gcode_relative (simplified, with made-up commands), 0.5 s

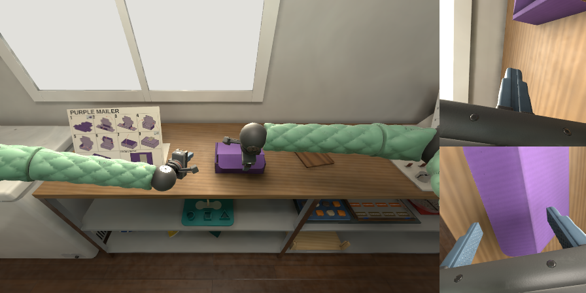R 684 -108 959, 46 0 -89, 89 -1 46, 91. L 721 133 938, 90 -30 -32, -30 11 -95, 0. Base. Head 0 40. Camera 148 1 1480, 76 0 -65, 0 -100 0

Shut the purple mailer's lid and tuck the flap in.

T1 G91 G1 X19.0 Y-2.6 Z-33.2 A0.0 B-1.6 C0.4 S90.5
T2 G91 G1 X2.8 Y-99.4 Z-11.8 A0.4 B1.5 C0.0 S0.1
M100 (base) -0.1 0.0 0.0
